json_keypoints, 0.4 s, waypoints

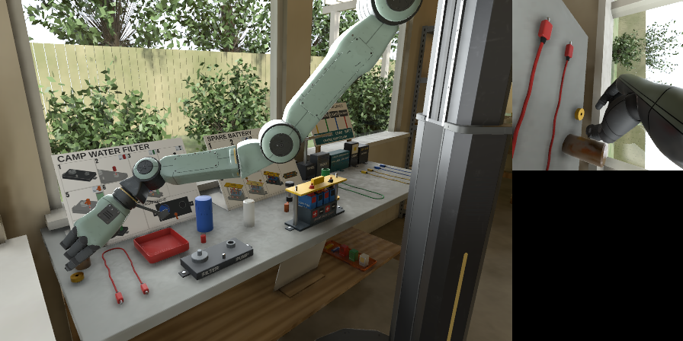R 802 209 63, 69 -2 -72, 2 100 -1, 25, tips 19 25 149, 20 87 150, 8 53 90, -14 48 80. Base. Camera 300 837 481, 10 -95 -28, -99 -10 -1
{"arm": {"points": [719.2, 211.0, 149.7, 801.4, 186.5, 62.8, 802.2, 231.6, 62.5], "thumb": [19.4, 25.4, 149.0], "index": [20.0, 86.6, 150.2], "middle": [7.8, 52.5, 89.7], "ring": [-13.5, 48.4, 79.5]}, "base": [0.0, 0.0, 0.000]}

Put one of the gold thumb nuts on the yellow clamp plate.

{"arm": {"points": [725.3, 212.1, 134.4, 810.1, 189.8, 49.4, 809.8, 234.7, 49.3], "thumb": [19.5, 25.1, 149.1], "index": [19.8, 86.7, 150.2], "middle": [7.4, 52.0, 89.8], "ring": [-13.5, 48.5, 79.2]}, "base": [0.2, 0.0, 0.000]}
